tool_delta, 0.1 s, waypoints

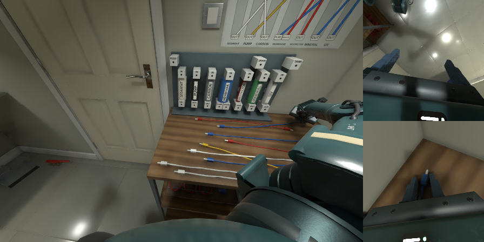R 703 431 566, 59 67 45, 59 1 -80, 30. L -466 246 -72, 0 100 0, -83 1 -55, 110. Base. Head -34 38. Camera 455, 0 61 79, 100 0 0

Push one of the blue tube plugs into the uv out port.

R496500507500500500500 L500500500500500499500 B499500500 E503499
